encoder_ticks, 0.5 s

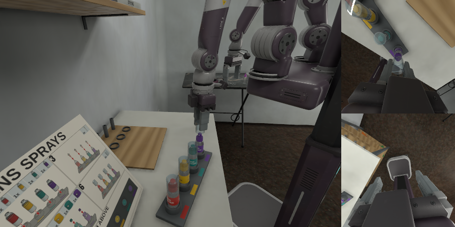R joints -29 18 27 111 0 25 29, 349 -28 1019, 0 0 -100, 0 -100 0, 94. L joints 71 3 51 115 0 11 0, 143 423 973, 0 1 -100, 94 -33 0, 31. Torso joints 809. Base. Camera -230 824 1284, 73 -53 -44, -60 -80 -3
1719,2248,2353,3307,2048,2334,2377,94,2851,2087,2625,3353,2050,2169,2049,31,809,0,0,2048

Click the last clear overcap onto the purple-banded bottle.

1718,2248,2353,3306,2047,2334,2378,94,2851,2134,2654,3321,2053,2126,2046,28,809,0,0,2048
